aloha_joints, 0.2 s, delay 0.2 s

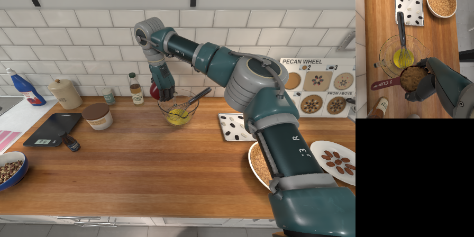R joints 102 2 -88 55 -88 102 1, 644 77 204, 42 38 -83, -47 -69 -55, 74, tips 15 3 124, 21 92 125, 4 91 125, -13 87 122, -27 87 109. Torso joints 706. Base. Head 0 44. Camera 137 -1 521, 71 1 -70, 1 -100 0
[1.787, 0.038, -1.536, 0.962, -1.530, 1.785, 0.020, 0.77, 0.015, 0.003, 0.124, 0.021, 0.092, 0.125, 0.004, 0.091, 0.125, -0.013, 0.087, 0.122, -0.027, 0.087, 0.109, 0.706, 0.000, 0.000, 0.000, 0.007, 0.770]

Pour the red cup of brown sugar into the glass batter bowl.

[1.789, 0.043, -1.534, 0.972, -1.528, 1.788, 0.025, 0.61, 0.015, 0.022, 0.124, 0.021, 0.082, 0.126, 0.004, 0.084, 0.125, -0.012, 0.084, 0.122, -0.027, 0.087, 0.109, 0.706, 0.000, 0.000, 0.000, 0.007, 0.770]
